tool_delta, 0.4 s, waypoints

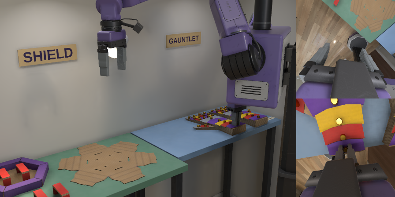R 445 636 1681, 0 100 0, 81 0 58, 14. L -115 220 1090, 0 100 0, 44 0 90, 94. Base. Camera 687, 0 28 96, 100 2 0

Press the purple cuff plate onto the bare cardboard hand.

R500500500500500499510 L501500500 B500500500
